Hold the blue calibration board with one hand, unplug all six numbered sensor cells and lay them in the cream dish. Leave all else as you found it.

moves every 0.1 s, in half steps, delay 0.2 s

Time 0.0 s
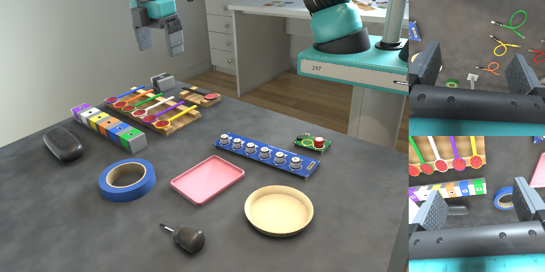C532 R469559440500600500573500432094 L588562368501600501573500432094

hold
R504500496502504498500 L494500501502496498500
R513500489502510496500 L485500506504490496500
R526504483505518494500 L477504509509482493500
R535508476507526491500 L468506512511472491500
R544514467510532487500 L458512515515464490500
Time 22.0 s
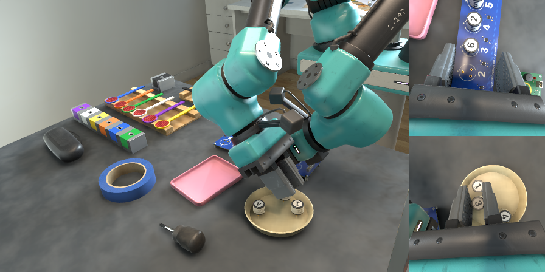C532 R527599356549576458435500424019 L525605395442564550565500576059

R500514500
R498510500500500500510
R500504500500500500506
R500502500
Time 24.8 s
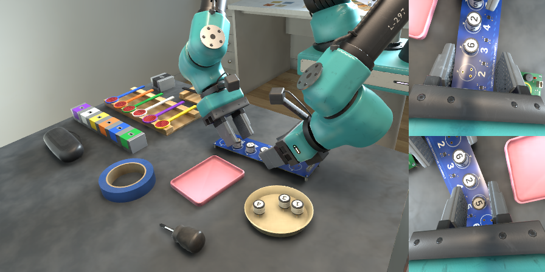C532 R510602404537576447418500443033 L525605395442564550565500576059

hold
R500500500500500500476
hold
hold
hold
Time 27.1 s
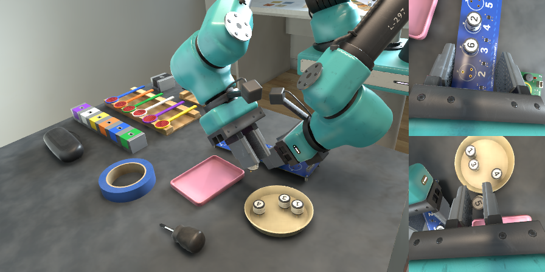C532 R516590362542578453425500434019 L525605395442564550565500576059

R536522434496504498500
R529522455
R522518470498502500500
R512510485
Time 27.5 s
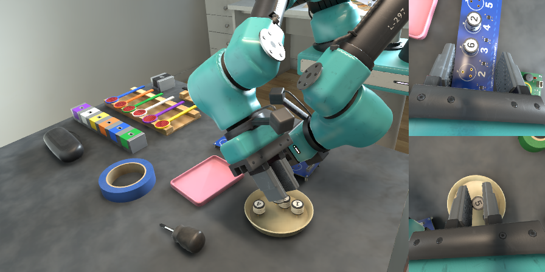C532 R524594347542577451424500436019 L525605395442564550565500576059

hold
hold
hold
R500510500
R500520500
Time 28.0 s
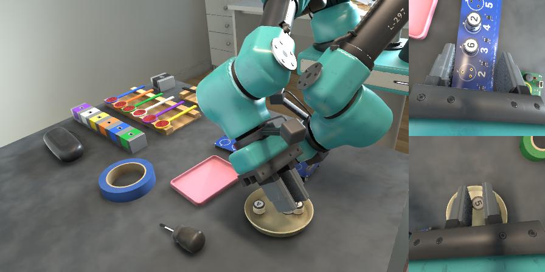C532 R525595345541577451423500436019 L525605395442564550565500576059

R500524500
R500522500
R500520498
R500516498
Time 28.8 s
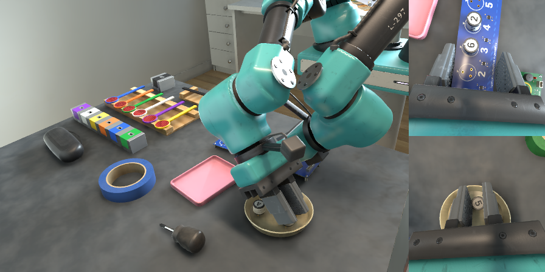C532 R525602345541577450423500436019 L525605395442564550565500576059

hold
R500500500
R500490500
R498478502
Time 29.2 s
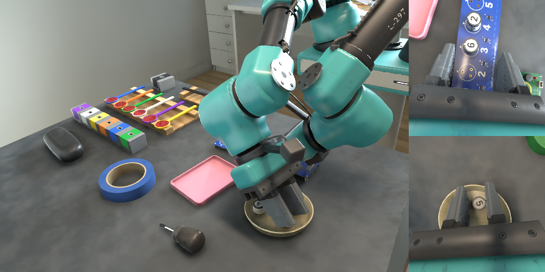C532 R525603345541577451423500436025 L525605395442564550565500576059

R493470511498502498500
R487470525494502495500
R476474548491502493500
R466480567491502491503
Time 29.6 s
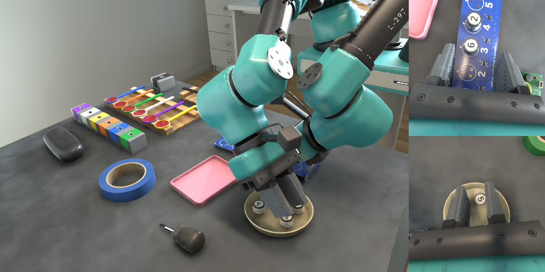C532 R524597348542575449423500437025 L525605395442564550565500576059

R465484579491502491500
R468488583491502493504
R474492584
R480496586498502498503
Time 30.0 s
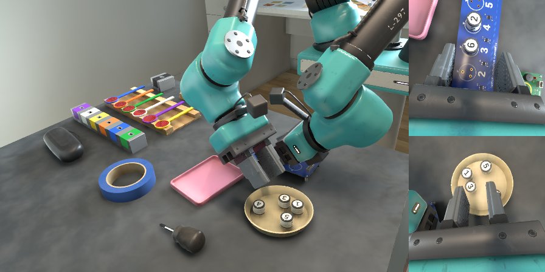C532 R517593364545568442421500438032 L525605395442564550565500576059

R486500589498502498500
R492504588498504498500
R500512587498506496500
R507518581496506496500
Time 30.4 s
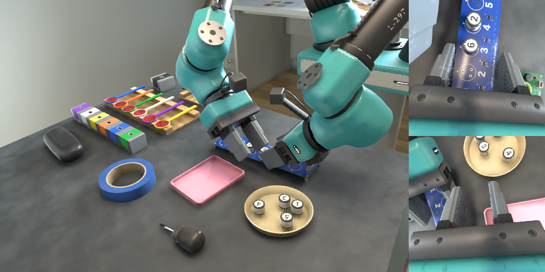C532 R514593383544566439420499440035 L525605395442564550565500576059

R511522564
R514524540
R510524519
R502524504
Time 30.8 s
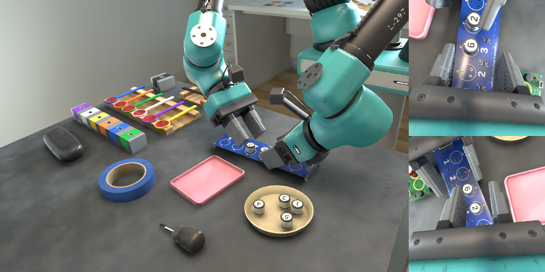C532 R516597397544564437418500443035 L525605395442564550565500576059

R498520500
R498514500
hold
hold
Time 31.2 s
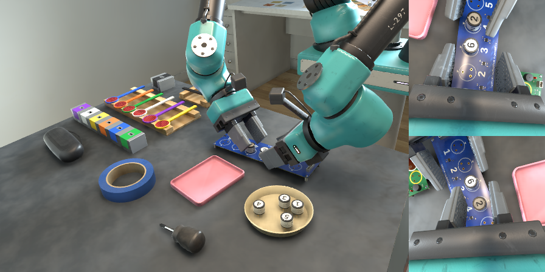C532 R516601398544564437418500443035 L525605395442564550565500576059

hold
R500500500500500500475
hold
hold
hold
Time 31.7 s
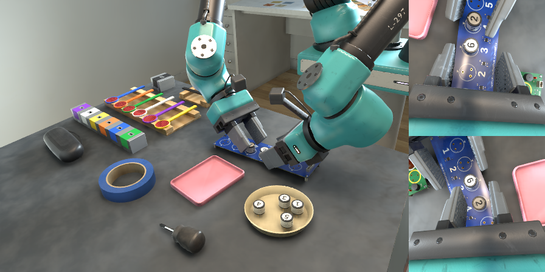C532 R516602398544564437418500443028 L525605395442564550565500576059

hold
hold
R502498500
R502494500
R500484500
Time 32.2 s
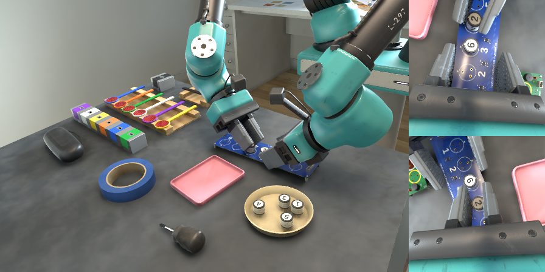C532 R516601398544564437418500443019 L525605395442564550565500576059

R500472500
R499466490
R495470469500498500500
R490472445500496500500
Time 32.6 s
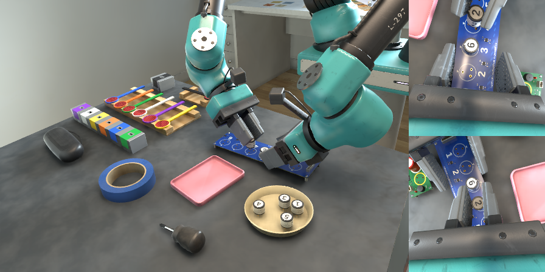C532 R516597397544564437418500443019 L525605395442564550565500576059

R485478422500494500500
R485484406500494500500
R492490396500494500500
R500494393498492500500
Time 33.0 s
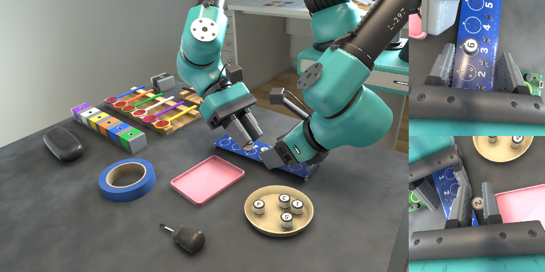C532 R513591382547564440421500439019 L525605395442564550565500576059

R508500396498492500500
R515508403
R521514418
R524518434
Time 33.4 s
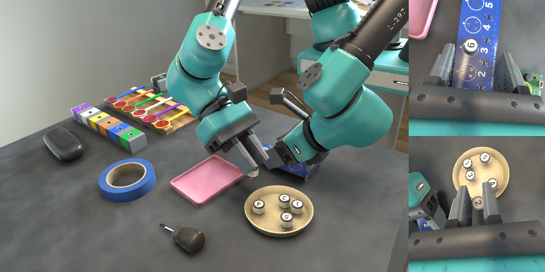C532 R515591359550564442424500435019 L525605395442564550565500576059

R523518454498504500500
R517516472
R506508487
hold
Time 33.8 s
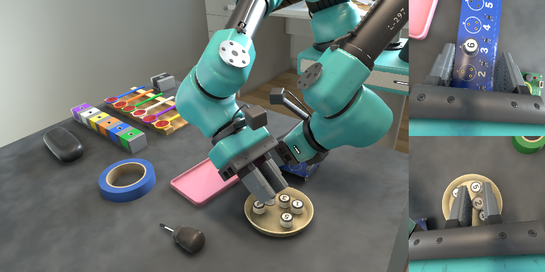C532 R519595349549564441423500436019 L525605395442564550565500576059

R500500500
hold
R500504500 L500514502498498500515
R500512500 L500506502
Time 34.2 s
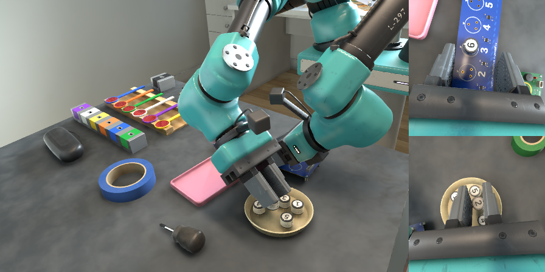C532 R520595348549564441423500436019 L525605395442564550565500576059

R500518500 L498494502
R500522500 L498494500500500500500
R500522500 L500492498
R500520500 L500484500
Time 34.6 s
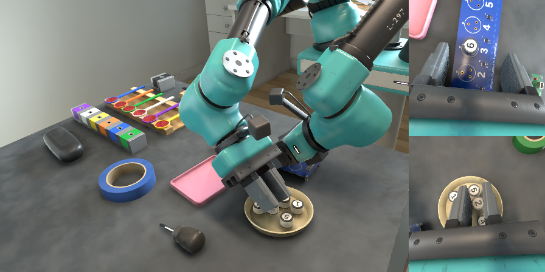C532 R520598348549564441423500436019 L525606395442564549565500576074

R500516500 L502472500
R498510500 L504462496498502500500
R498506500500500500510 L511460491496512496500
R500504500500500500506 L524468481491528491500
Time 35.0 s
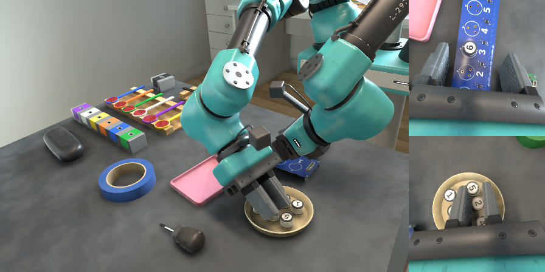C532 R520602348549564441423500436019 L526600395442565549565500576074

R500498500 L535480474485540486500
R500484500 L535488476480548484500
R498474504 L528492481476554483500
R492472517 L522494482472556485500
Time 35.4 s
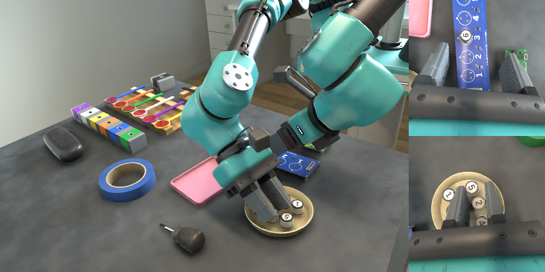C532 R520601348549564441423500436025 L532595390463574556583500555074

R484474536 L517496488469556488500
R469472559500504500500 L513498491469558492500
R463474576502504500504 L509500491468560494500
R469474581502502500500 L507502493468558498500
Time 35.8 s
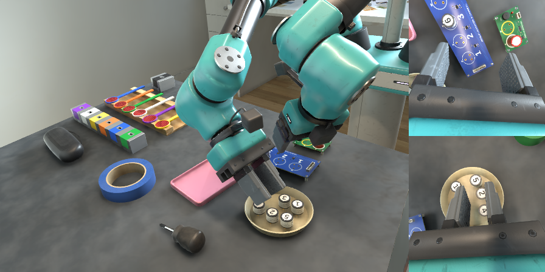C532 R516595356548564440422500437025 L537593387492588547599501515074

R478476586500502500507 L505502494470558503500
R492480588 L503502494471558505500
R504488587 L500502496473560507503
R522494587 L500500496475562511500
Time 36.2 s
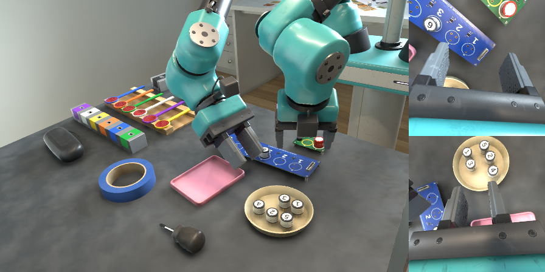C532 R511590375547564439421500439032 L538594385507596525596500471074

R533504578502502500500 L498500496476560513500
R539512563502506500500 L498502498480560516500
R537518545500506500503 L498502498482560516500
R531518530500504500500 L498500498484560516500
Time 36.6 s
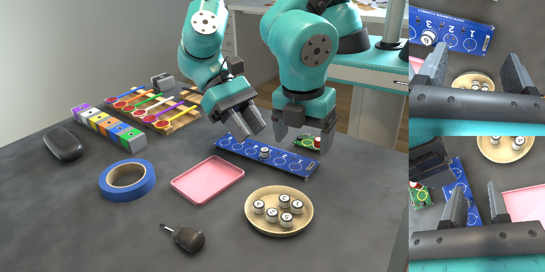C532 R517590392545564438419500441032 L538594384504600505572501430077

R520512518 L496500500488562517500
R509506507 L496500500492562519500
L496502502494560519500
L496500504496562520500
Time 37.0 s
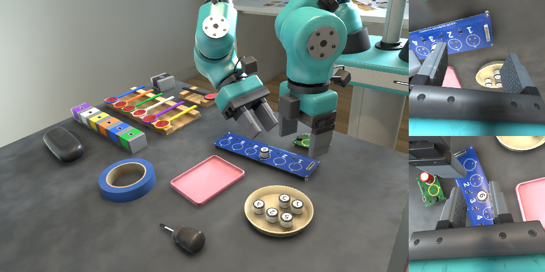C532 R522593396544564437418500443035 L537594384491600497532500405077

L495502506498562518500
L493502507500560516500
L491500511502558516500
L486500515504558517500
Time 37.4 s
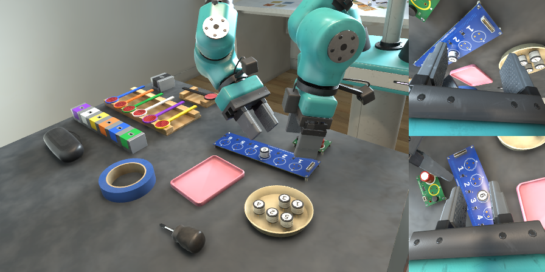C532 R522593396544564437418500442035 L536594385477597503485500401077

L484502516506556515500
L482504518509548513500
L484502518507538511500
L484500516505528509500
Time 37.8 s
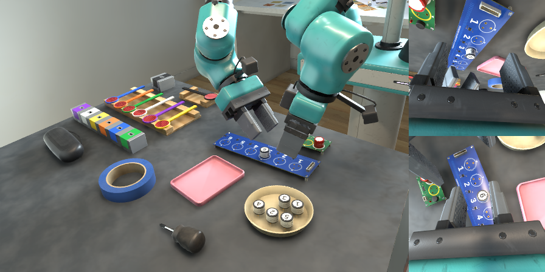C532 R522593396544564437418500442035 L532595389470593519447500415077

L486502513503518506500
hold
L500500502502502500500
hold
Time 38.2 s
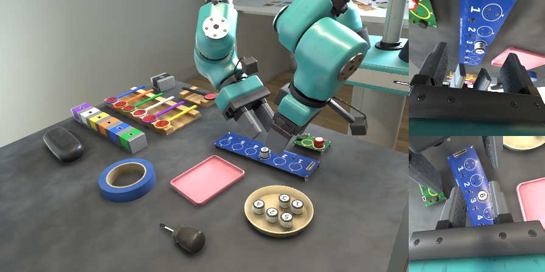C532 R522593396544564437418500442035 L530595391469591526436499424077

hold
R503508490 L500512500500500500497
R506516481 L500524500
R508522481 L500528498
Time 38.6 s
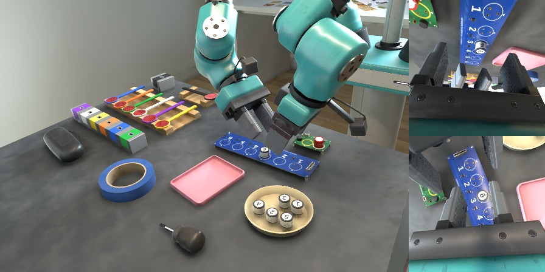C532 R522594395544564437418500442035 L530596392469591527435500424074

R505524489 L498526500
R500526496 L498528500
R498522500 L500528500
R500518500 L500524500
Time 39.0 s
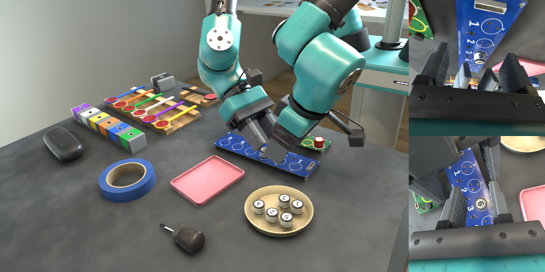C532 R523599393544564437418500442035 L529602392469591527435500424074

R500514500 L500520500
L500514500
L500510500
hold
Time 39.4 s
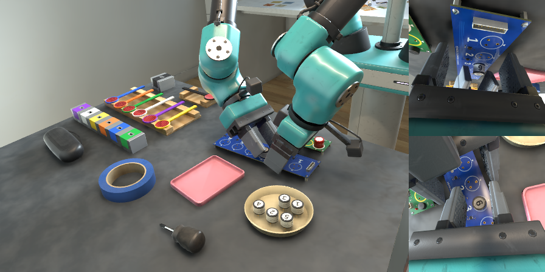C532 R523602393544564437418500442035 L530607392469591527435500424074

hold
L500500498500500500474
hold
hold
hold
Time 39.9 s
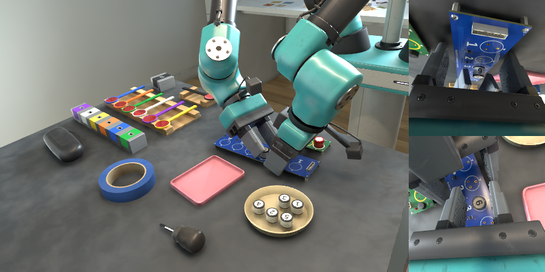C532 R523602393544564437418500442035 L530607391469591527435500424069

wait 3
L500508500
L500516500
hold
hold
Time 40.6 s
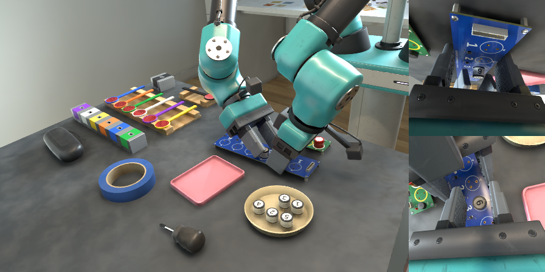C532 R523602393544564437418500442035 L529607391469591527435500424059

R500500498500500500474 L500518502
hold
hold
hold
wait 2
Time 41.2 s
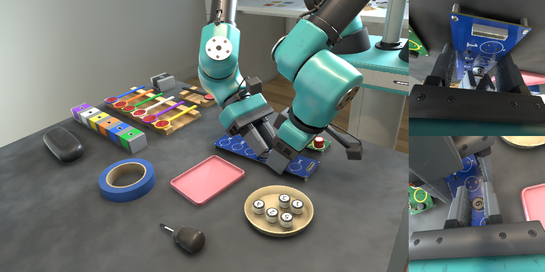C532 R523602392544564437418500443019 L529607391469591527435500424059

R502500502
R502494502
R502484500
R500472500
R493468493500502498500
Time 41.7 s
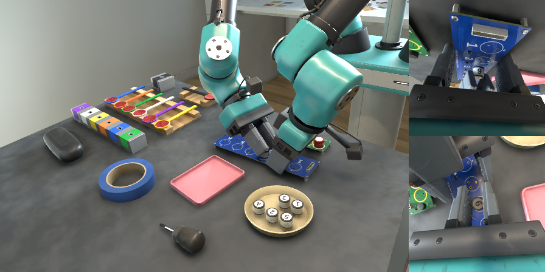C532 R523601393543564437418499443019 L530607391469591527435500424059

R478472477500506500500
R477478475 L500512500500498500515
R487490486500502500500 L500504500
R494494483500504500500 L500498502
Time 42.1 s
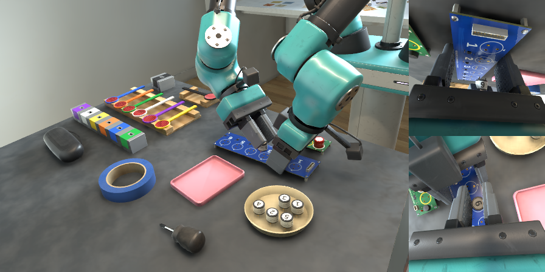C532 R520595390542564436417500444019 L530607391469591527435500424059

R490488465500508500500
R490486449500508500500 L500490500
R494488443500508500500 L500478498
R503490442500508500500 L502462500
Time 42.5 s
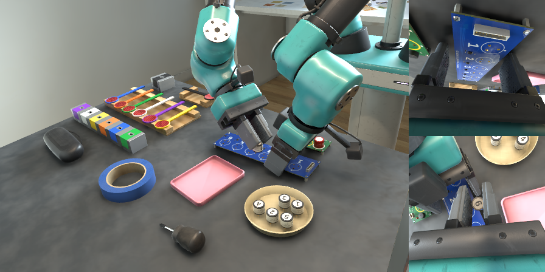C532 R518592384540564435415500448019 L530607392469591527436500423074

R508498432500510502500 L501446510
R513504437 L512442501496502500500
R515510441 L526444501
R514518449498500500500 L536450502
